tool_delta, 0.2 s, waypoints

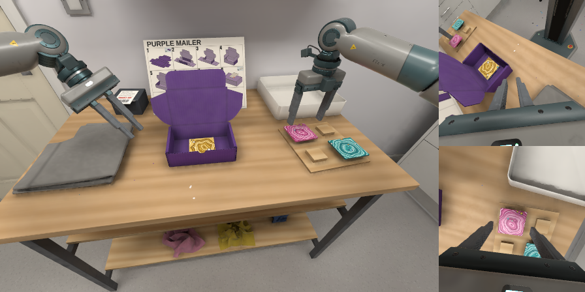R 303 373 552, 0 100 0, 97 0 25, 104. L -246 331 427, 56 81 -15, -53 22 -82, 25. Base. Camera 461, 0 67 74, 100 0 0

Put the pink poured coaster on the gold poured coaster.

R501501524500500500505 L500500500
